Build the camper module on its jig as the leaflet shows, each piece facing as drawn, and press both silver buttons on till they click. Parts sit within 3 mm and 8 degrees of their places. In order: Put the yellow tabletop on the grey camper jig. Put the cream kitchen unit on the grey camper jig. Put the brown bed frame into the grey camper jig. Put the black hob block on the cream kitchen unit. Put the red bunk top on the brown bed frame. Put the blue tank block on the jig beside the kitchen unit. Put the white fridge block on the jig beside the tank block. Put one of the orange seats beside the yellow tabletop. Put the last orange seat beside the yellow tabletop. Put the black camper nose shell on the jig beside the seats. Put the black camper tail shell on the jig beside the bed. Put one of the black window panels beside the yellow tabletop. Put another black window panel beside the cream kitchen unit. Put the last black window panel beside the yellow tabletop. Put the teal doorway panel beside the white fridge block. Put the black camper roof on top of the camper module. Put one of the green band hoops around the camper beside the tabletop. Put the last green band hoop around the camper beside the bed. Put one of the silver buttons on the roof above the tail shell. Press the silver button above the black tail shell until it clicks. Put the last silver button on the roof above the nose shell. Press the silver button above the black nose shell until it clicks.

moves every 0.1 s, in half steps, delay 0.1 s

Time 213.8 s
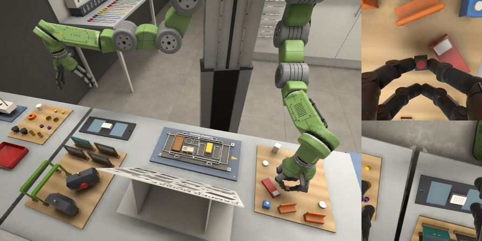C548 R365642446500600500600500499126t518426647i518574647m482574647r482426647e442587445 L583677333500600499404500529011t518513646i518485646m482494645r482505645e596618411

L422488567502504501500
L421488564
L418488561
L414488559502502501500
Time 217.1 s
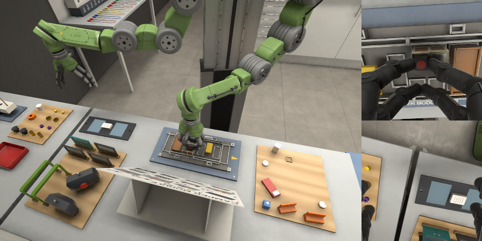C548 R365642446500600500600500499126t518426647i518574647m482574647r482426647e442587445 L502674374500600501407500536012t518514647i518485646m482493646r482506646e566614417

Lt500501500i500498500m500498500r500501500
Lt500501500i500497500r500502500
Lt500502500i500497500m500497500r500503500
Lt500506499i500495500m500491500r500510500
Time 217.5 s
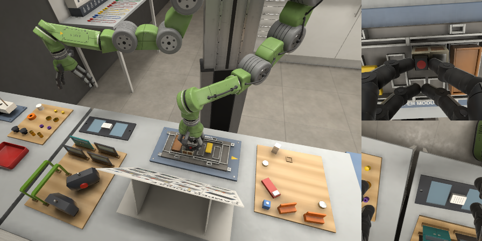C548 R365642446500600500600500499126t518426647i518574647m482574647r482426647e442587445 L502674374500600501407500536016t518515647i518483646m482491646r482508646e566614417

Lt500504499i500497500
Lt500501500i500499500m500493501r500508501
Li500502500
hold
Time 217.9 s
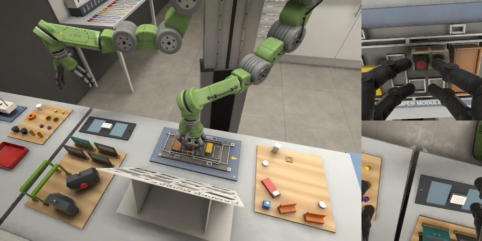C548 R365642446500600500600500499126t518426647i518574647m482574647r482426647e442587445 L502674374500600501407499536023t518519646i518480647m482483646r482517646e566614417

Lm500499500
hold
hold
L504488502
L506474500t500503500i500498500m500497500r500503500
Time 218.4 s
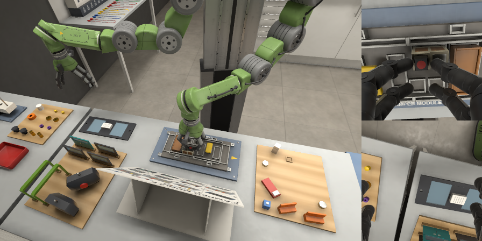C548 R365642446500600500600500499126t518426647i518574647m482574647r482426647e442587445 L502673374500600501407499536021t518518647i518481646m482482647r482518647e566614417

L522466490500494500500t500508500i500492500m500492500r500509500
L544468477501488498500t500511500i500489500m500489500r500511500
L569480464500480500500t500508500
L587496454500476500500
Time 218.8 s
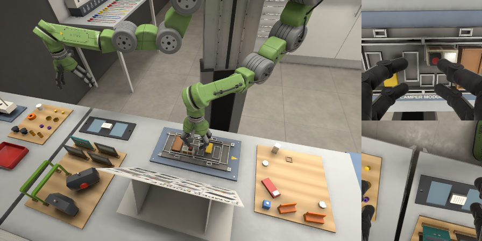C548 R365642446500600500600500499126t518426647i518574647m482574647r482426647e442587445 L513668368499600501403499525042t518529647i518471647m482471647r482529647e571614416

L595508451501474498500
L593510448499472497500
L593510448498472499500
L593508450498474499500
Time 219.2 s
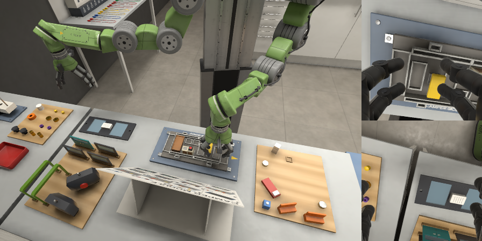C548 R365642446500600500600500499126t518426647i518574647m482574647r482426647e442587445 L533670356499600500400499505043t518530647i518470647m482470647r482530647e580617416

L593508450499474497500
L593508450499474497500
L593510450498474499500
L593510448498472499500
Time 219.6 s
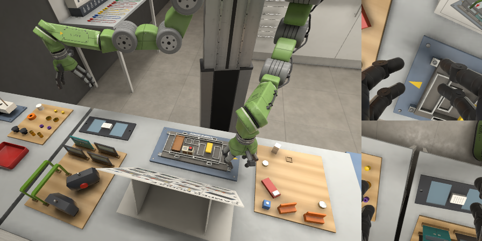C548 R365642446500600500600500499126t518426647i518574647m482574647r482426647e442587445 L553672344499600500401499485043t518530647i518470647m482470647r482530647e587618413

L593508448499472497500
L592510452499474497500
L581518458498478499500
L566528467498482499500
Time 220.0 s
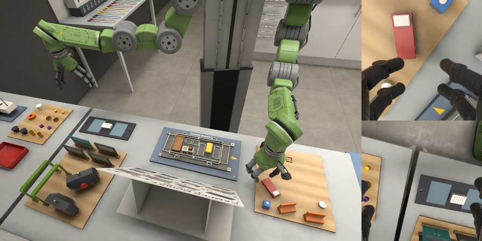C548 R365642446500600500600500499126t518426647i518574647m482574647r482426647e442587445 L571676334500600500406500467043t518530647i518470647m482470647r482530647e592618409

L539530480498488499500
L516526494
L502514501
hold
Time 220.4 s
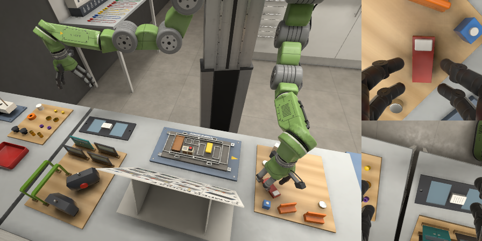C548 R365642446500600500600500499126t518426647i518574647m482574647r482426647e442587445 L574680332500600500407500463043t518530647i518470647m482470647r482530647e594619407

hold
L503500503
hold
L501506503502502501500
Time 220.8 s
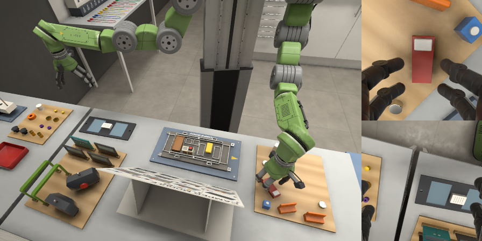C548 R365642446500600500600500499126t518426647i518574647m482574647r482426647e442587445 L574680332500600499407500464043t518530647i518470647m482470647r482530647e594619407

L500512504
L501518503500502500500
L499522502t500497500i500503500m500503500r500497500
L501520503t500495500i500505500m500505500r500495500
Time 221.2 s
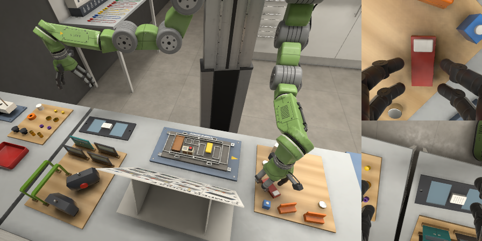C548 R365642446500600500600500499126t518426647i518574647m482574647r482426647e442587445 L574684332500600500406500465042t518529647i518471647m482471647r482529647e594620407

L501514503t500495500m500505500r500495500
L502506501t500495500i500505500m500505500r500495500
Lt500495500i500505500m500505500r500495500
Lt500495500i500505500m500505500r500495500
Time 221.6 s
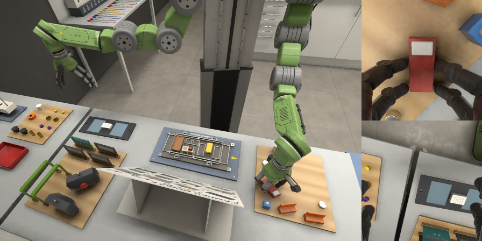C548 R365642446500600500600500499126t518426647i518574647m482574647r482426647e442587445 L574686332500600500406500465030t518522647i518477647m482477647r482523647e593620407

Lt500499500i500505500m500505500r500495500
L503498503t500497499i500504499m500504499r500496499
L501488503t500493498i500509497m500508497r500491497
L499474502t500489496i500513495m500513495r500486495
L492450508500502500500m500513495
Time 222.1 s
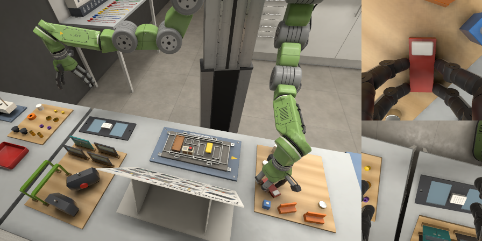C548 R365642446500600500600500499126t518426647i518574647m482574647r482426647e442587445 L574685332500600500406500465027t518521647i518478647m482478647r482521647e594620407

L481432514500506500500
L458430528500510500500i500513496
L435440540502514501500t500491497
L421460549502516501500
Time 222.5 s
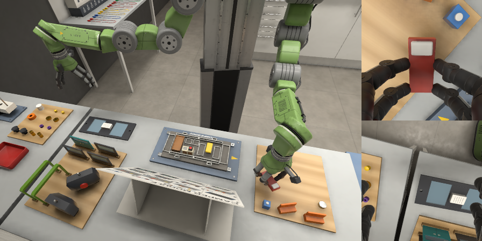C548 R365642446500600500600500499126t518426647i518574647m482574647r482426647e442587445 L567671337500600499405500470026t518520646i518478646m482479646r482521647e591617410

L413480552502518501500
L409492555502520501500
L411496556500520500500
L411498556500520500500
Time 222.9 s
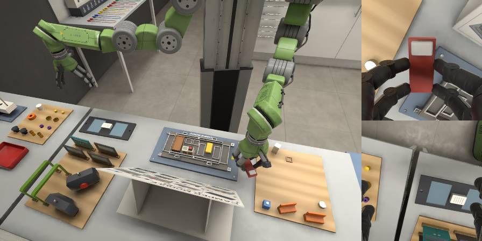C548 R365642446500600500600500499126t518426647i518574647m482574647r482426647e442587445 L548667348500600500401500484026t518520646i518478646m482479646r482521647e585617414

L411500556501520503500
L411498556501520503500
L411498556501520503500
L411498556502520501500
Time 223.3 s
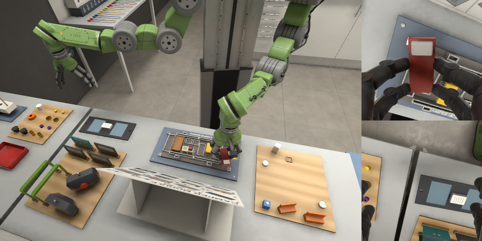C548 R365642446500600500600500499126t518426647i518574647m482574647r482426647e442587445 L525667361500600500400500501026t518520646i518478646m482479646r482521647e578616416

L411498556500520500500
L411498556499518502500
L411500556501518503500
L412502554501520503500
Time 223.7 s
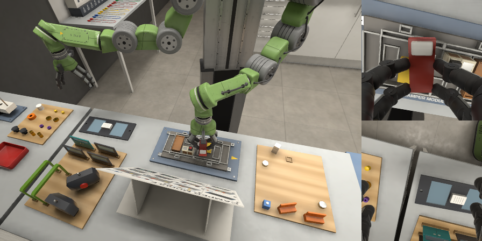C548 R365642446500600500600500499126t518426647i518574647m482574647r482426647e442587445 L508668372501600500401501513026t518520646i518478646m482479646r482521647e568614417

L415508553501520503500
L426520547499516502500
L441530536499512502500
L467532521500508504500
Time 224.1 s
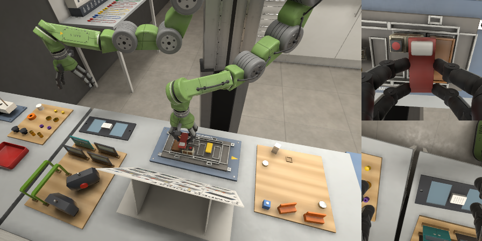C548 R365642446499600500600501499126t518426647i518574647m482574647r482426647e442587445 L490671382501600500404501526026t518520646i518478646m482479646r482521647e557611418

L490526509
L503514503
L504504500
hold
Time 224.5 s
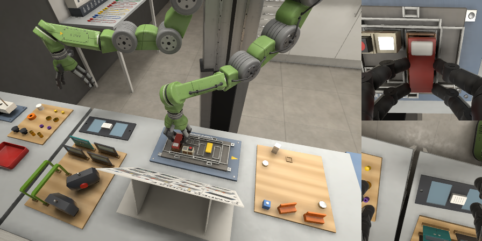C548 R365642446500600500600500499126t518426647i518574647m482574647r482426647e442587445 L487676384500600501404500529026t518520646i518478646m482479646r482521647e557612419

hold
hold
hold
L504502502
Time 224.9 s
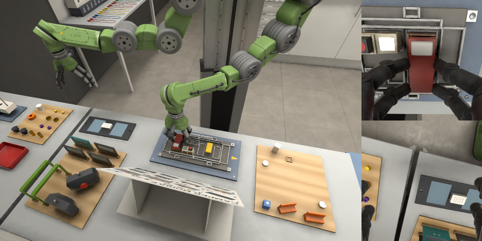C548 R365642446500600500600500499126t518426647i518574647m482574647r482426647e442587445 L487676384500600501404499529026t518520646i518478646m482479646r482521647e557612419

L503506503498502499500
L503508503
L501506503
hold
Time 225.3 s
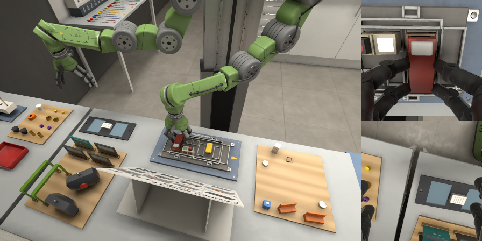C548 R365642446500600500600500499126t518426647i518574647m482574647r482426647e442587445 L487678384500600500404500529026t518520646i518478646m482479646r482521647e557612419

L502500501
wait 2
L504502502t500495498i500507498m500506498r500493498
Lt500499500i500501500m500501500r500499500
Lt500501500i500499500m500499500r500501500
Lt500502500i500498500m500499500r500502500
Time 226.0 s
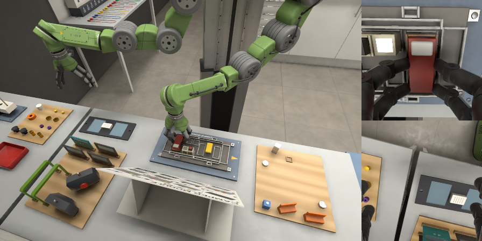C548 R365642446500600500600500499126t518426647i518574647m482574647r482426647e442587445 L487678384500600500404500529028t518522647i518477646m482477646r482522647e557612419

Lt500502500i500498500m500498500r500502500
Lt500503500i500497500m500497500r500503500
L502488501i500497500m500497500r500503500
L504474502500498500500t500501500i500499500m500499500r500501500
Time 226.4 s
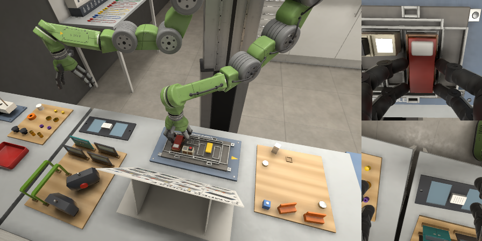C548 R365642446500600500600500499126t518426647i518574647m482574647r482426647e442587445 L487677384500600500404500529035t518525647i518474646m482474646r482525647e557612419

L519458497500492500500i500501500m500501500
L539452490500486500500
L563462483500476500500
L584476477501468498500
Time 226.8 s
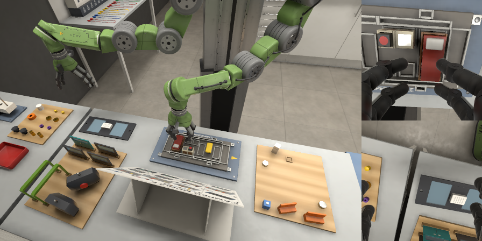C548 R365642446500600500600500499126t518426647i518574647m482574647r482426647e442587445 L495669382499600499402500519034t518525647i518475646m482475646r482525647e563613420

L591488473501464498500
L591496473501462498500
L591500473501462498500m500499500
L590500471501462498500
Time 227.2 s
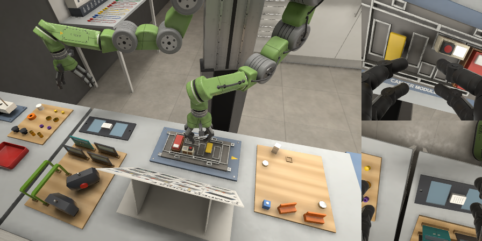C548 R365642446500600500600500499126t518426647i518574647m482574647r482426647e442587445 L517667375499600500401499488034t518525647i518475646m482475646r482525647e576618422

L586500467501462498500
L582500461501464498500
L578500455499464497500
L573500450499462497500
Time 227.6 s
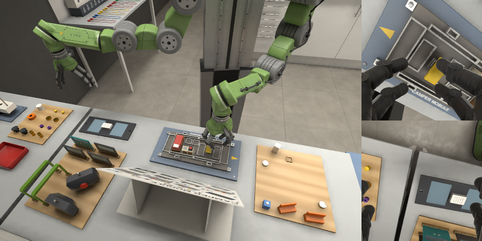C548 R365642446500600500600500499126t518426647i518574647m482574647r482426647e442587445 L532667367500600500406500465034t518525647i518475646m482475646r482525647e584620422

L566500447501464498500
L562498441500464500500
L556498435498464499500
L549500430499464497500
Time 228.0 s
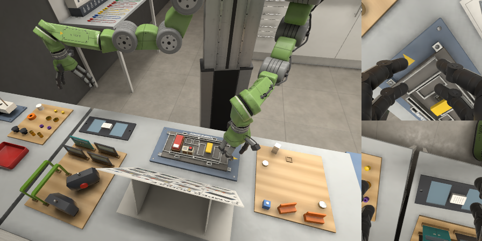C548 R365642446500600500600500499126t518426647i518574647m482574647r482426647e442587445 L545667354500600500420500440034t518525647i518475646m482475646r482525647e587619417

L545500424499464497500
L542498420498464499500
L538498416498462499500
L536500415498464499500
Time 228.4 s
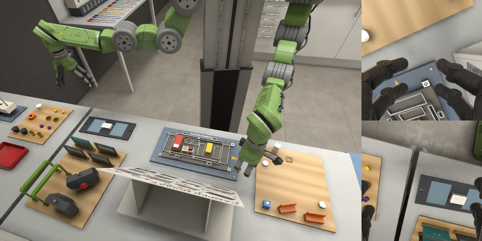C548 R365642446500600500600500499126t518426647i518574647m482574647r482426647e442587445 L553668336501600501439501421034t518525647i518475646m482475646r482525647e586616405

L536504415497464501500
L535510417497464501500
L530522428498468499500
L523534445498476499500
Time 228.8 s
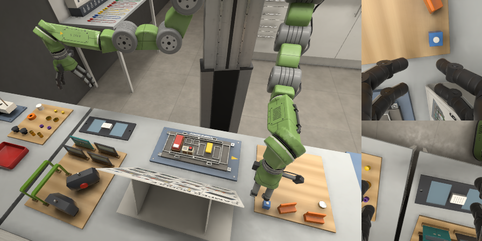C548 R365642446500600500600500499126t518426647i518574647m482574647r482426647e442587445 L560671318501600501462502408034t518525647i518475646m482475646r482525647e585611391

L512536471497486501500
L504528491
L502514501
hold
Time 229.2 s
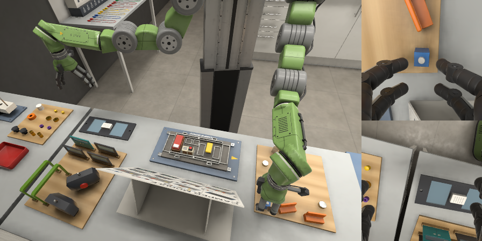C548 R365642446500600500600500499126t518426647i518574647m482574647r482426647e442587445 L562677314500600501468501405034t518525647i518475646m482475646r482525647e585610387

hold
hold
L500506504
L500512504498502499500
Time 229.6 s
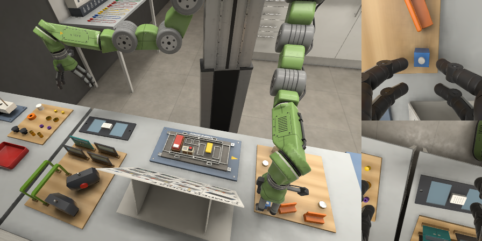C548 R365642446500600500600500499126t518426647i518574647m482574647r482426647e442587445 L562678314500600500468501405034t518525647i518475646m482475646r482525647e585610387

L500518504
L500522504t500497500i500502500m500502500r500497500
L501520503t500496500i500504500m500504500r500496500
L502514501t500495500i500505500m500504500r500495500
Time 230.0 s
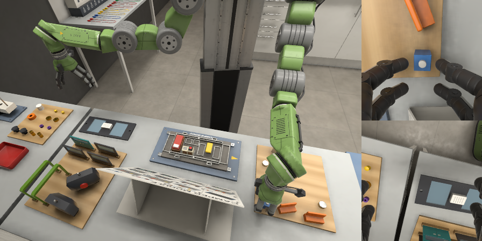C548 R365642446500600500600500499126t518426647i518574647m482574647r482426647e442587445 L561682315501600500467500406029t518522647i518477646m482476646r482523647e585611388

L502506501t500495500i500505500m500504500r500495500
L501504503t500495500i500505500m500504500r500495500
Lt500495500i500505500m500504500r500495500
Lt500499500i500501500m500504500r500495500
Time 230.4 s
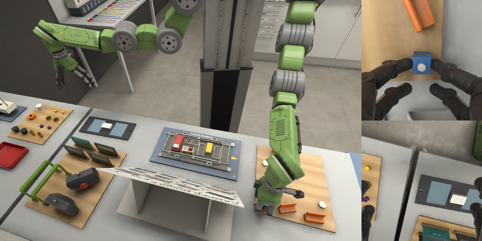C548 R365642446500600500600500499126t518426647i518574647m482574647r482426647e442587445 L561683314501600500467500406019t518517647i518482647m482482646r482517647e585611388

Li500499500m500504501r500495500
Lm500504501r500495500
Lm500505500r500495500
Lm500506500r500494500
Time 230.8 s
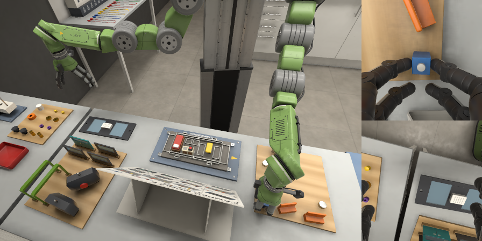C548 R365642446500600500600500499126t518426647i518574647m482574647r482426647e442587445 L561683314501600500467500406021t518517647i518480647m482486647r482511647e585611388

Li500501500m500506500r500494500
Lm500506500r500494500
Lm500506500
Lt500496499i500505499m500504498r500496498
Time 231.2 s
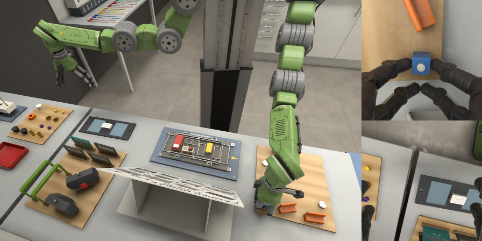C548 R365642446500600500600500499126t518426647i518574647m482574647r482426647e442587445 L561683314501600500467500406020t518517647i518481647m482492648r482506647e585611388

Lt500493497i500510496m500509495r500492495
Lt500490496i500514495m500513493r500487493
L503496503
L503484503t500491497
L500470504i500513495
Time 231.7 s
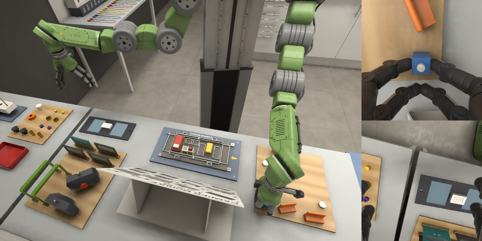C548 R365642446500600500600500499126t518426647i518574647m482574647r482426647e442587445 L561681315501600500467500406017t518515646i518482646m482493646r482505646e585611388

L496450516
L487434531
L475436559500498500500
L463450582
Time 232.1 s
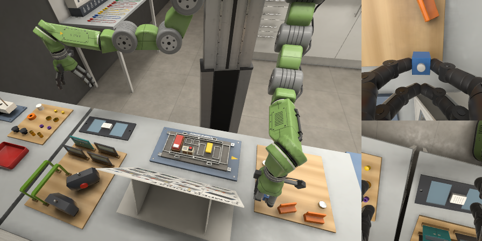C548 R365642446500600500600500499126t518426647i518574647m482574647r482426647e442587445 L557669323500600499468499405017t518515646i518482646m482493646r482505646e585613394

L458472595
L454486600503498499500
L449496600
L444500596503498499500
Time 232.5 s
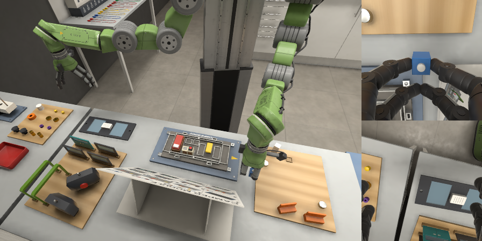C548 R365642446500600500600500499126t518426647i518574647m482574647r482426647e442587445 L547666344501600498469499405017t518515646i518482646m482493646r482505646e584618409

L440502592
L432500589502498501500
L427500584
L424500578501498498500
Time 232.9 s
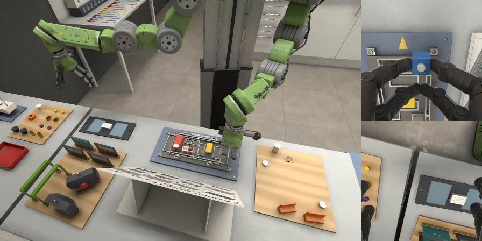C548 R365642446500600500600500499126t518426647i518574647m482574647r482426647e442587445 L531666363501600499470499405017t518515646i518482646m482493646r482505646e582621418

L418500572
L414500566
L413506563502498501500
L413514561
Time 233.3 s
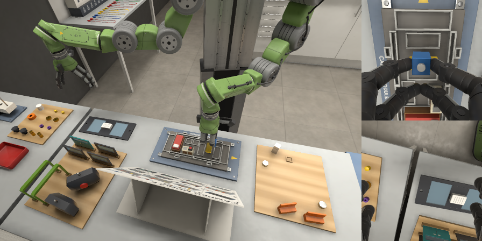C548 R365642446500600500600500499126t518426647i518574647m482574647r482426647e442587445 L515667375503600499471500404017t518515646i518482646m482493646r482505646e574620421

L427532554
L446544540
L471542522
L491530507
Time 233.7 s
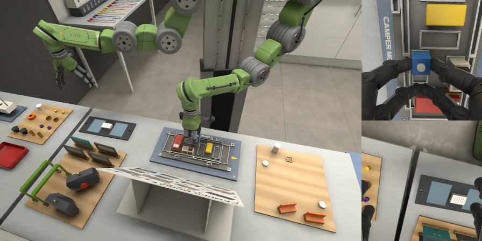C548 R365642446500600500600500499126t518426647i518574647m482574647r482426647e442587445 L502675384503600499471500404017t518515646i518482646m482493646r482505646e568621422

L502516501
L504506502499498502500
hold
L502498501499500502500
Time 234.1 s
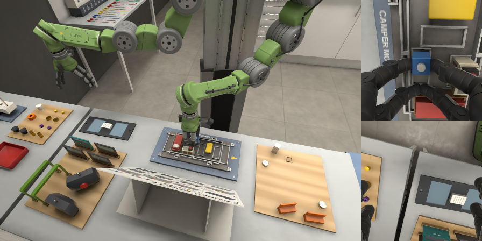C548 R365642446500600500600500499126t518426647i518574647m482574647r482426647e442587445 L502677384502600499472500404017t518515646i518482646m482493646r482505646e568622422

L502498501
hold
hold
L504502502
L504504502
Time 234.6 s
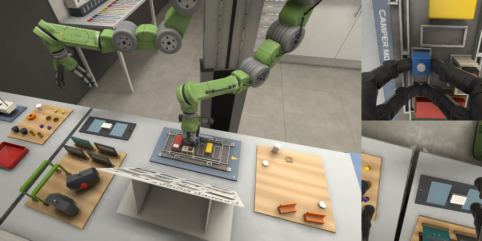C548 R365642446500600500600500499126t518426647i518574647m482574647r482426647e442587445 L502677384502600499472499404017t518515646i518482646m482493646r482505646e568622423

L502506501
L502508501
L502508501
L501504503
